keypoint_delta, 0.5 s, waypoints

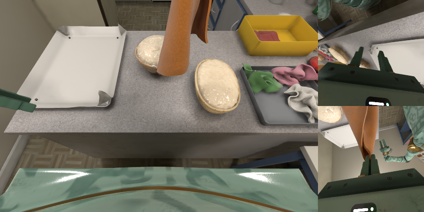R 72 9 292, -71 70 -2, 3 0 -100, 3. L -341 296 177, 45 88 15, -77 30 57, 43. Base. Head 0 60. Camera 499, 0 87 50, 100 0 0

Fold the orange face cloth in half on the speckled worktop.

R488502514500500496500500504 L531518510541463552535465528 B500500500
